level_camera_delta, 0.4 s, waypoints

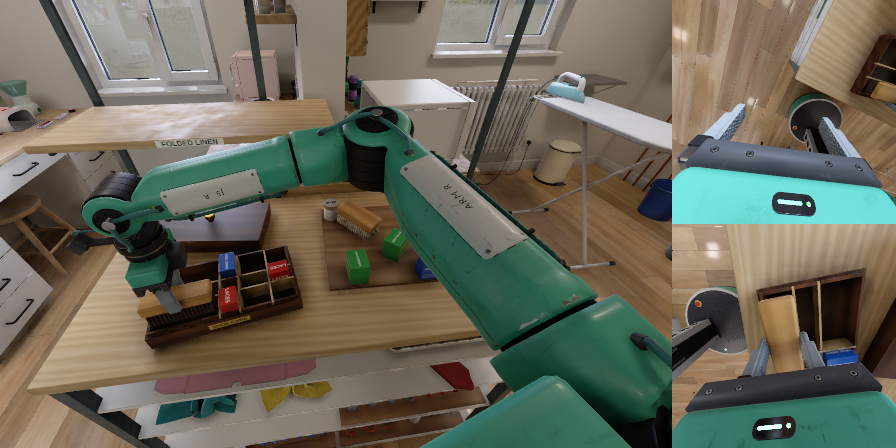R -301 437 322, 0 100 0, -31 0 95, 44. L -579 273 169, 0 100 0, 92 0 38, 110. Base. Head -23 39. Camera 541, 0 63 77, 100 0 0

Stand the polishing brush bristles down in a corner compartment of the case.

R502499501500500500492 L500500500500500500500 B500500500
